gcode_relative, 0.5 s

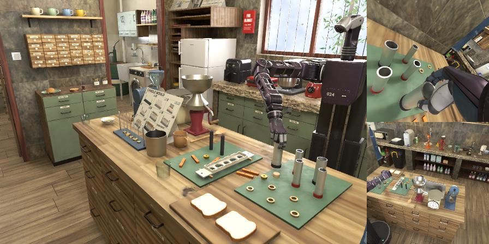R 570 -97 1063, 0 0 -100, 74 68 0, 32, tips 13 17 104, 21 61 105, 5 61 105, -8 34 49, -18 33 44. Base. Camera 1618 302 1537, -69 -64 -33, -68 73 -1

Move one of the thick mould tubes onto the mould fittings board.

G91 G1 X-88.6 Y-84.2 Z33.5 A0.1 B0.1 C-13.6 S16.9
